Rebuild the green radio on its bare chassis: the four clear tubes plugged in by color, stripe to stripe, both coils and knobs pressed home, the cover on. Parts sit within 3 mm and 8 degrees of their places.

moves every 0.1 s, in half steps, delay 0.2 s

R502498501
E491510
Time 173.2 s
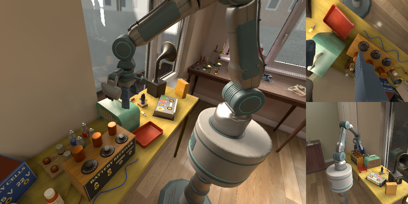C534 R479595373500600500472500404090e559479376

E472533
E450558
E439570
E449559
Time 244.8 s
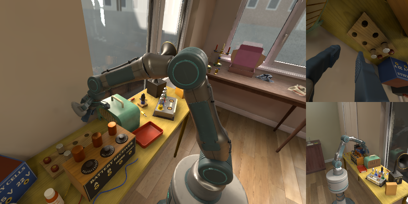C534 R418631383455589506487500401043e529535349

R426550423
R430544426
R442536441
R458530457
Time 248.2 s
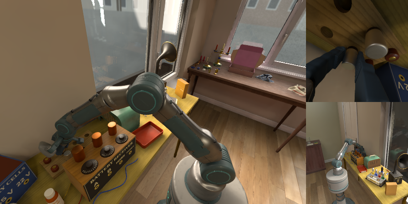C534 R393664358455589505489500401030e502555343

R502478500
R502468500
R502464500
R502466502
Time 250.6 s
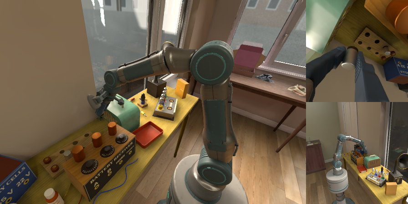C534 R440621393456589512472499404029e546528346

R614482556501516497500
R613490558501516497500
R613496560501516497500
R613504560501518497500
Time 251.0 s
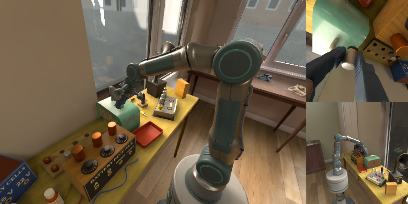C534 R463617405457589516462499407029e560524342

R614510560499518498500
R611518560500516500500
R609524561502516499500
R609530561501516497500
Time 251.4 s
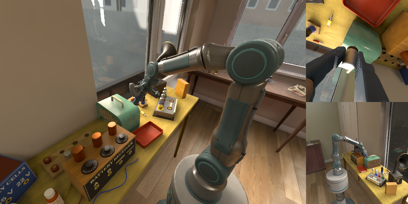C534 R486618418459589521452498412029e569523339

R608534559501516497500
R606538562501514497500
R606540562502514499500
R603542565502514499500
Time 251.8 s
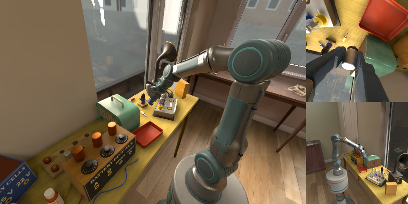C534 R508625430462589525443498418029e571523339

R600544566500514497500
R595544572500512497500
R588546577500510497500
R572548580501508499500
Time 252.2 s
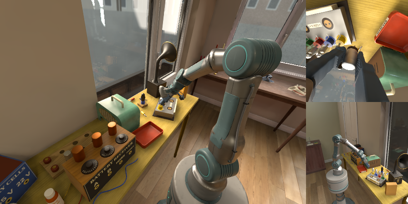C534 R528633444464589528436498423029e571524347

R555550574
R535546558
R522540537
R511522517
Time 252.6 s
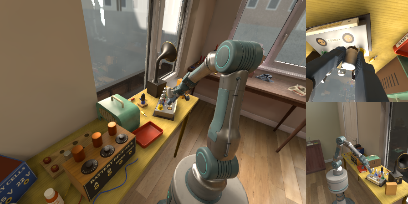C534 R542644460466589529433498426029e572528364

hold
R503498497501500499500
hold
hold
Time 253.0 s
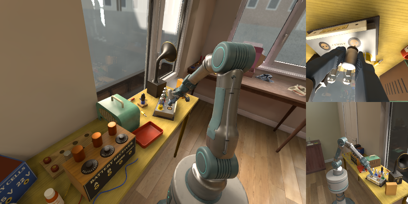C534 R544648464466589530432499426029e573530371

R501500499500502500500
R501500499500506500500
R500500500499516499500
R500500500496526496500
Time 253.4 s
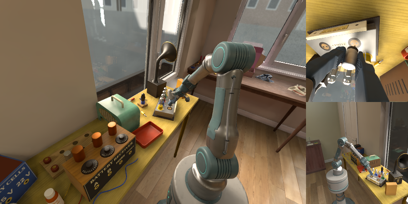C534 R544648464467589530432500427029e572530371

R500502500497530494500
R500502500500532497500
R500502500500532500500
R500502500500532500500
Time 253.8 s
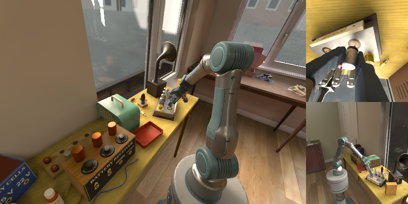C534 R543649464475591534420500440029e571530370

R499504502500532500500
R499504502502532501500
R500508500500524500500
R503510499500514500500
